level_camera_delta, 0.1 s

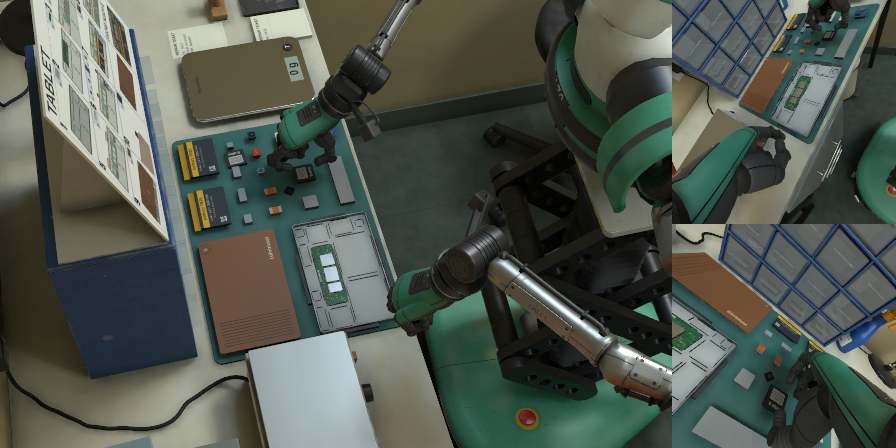R -39 1341 1062, 0 100 0, -97 0 -24, 22, tips 17 21 107, 17 72 108, 6 43 74, -10 40 66, -22 39 59. L 153 1266 730, 29 96 -5, 92 -29 -25, 0, tips 32 -78 94, 29 -110 122, 5 -41 64, -10 -38 59, -22 -37 55. Base. Camera 1370, 1 82 58, 100 -1 0

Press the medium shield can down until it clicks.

R500500500500500500501t500500500i500500500m500500500r500500500l501500500 L496494519499508502500t500500500i500500500m500500500r500501500l501500500 B500500500
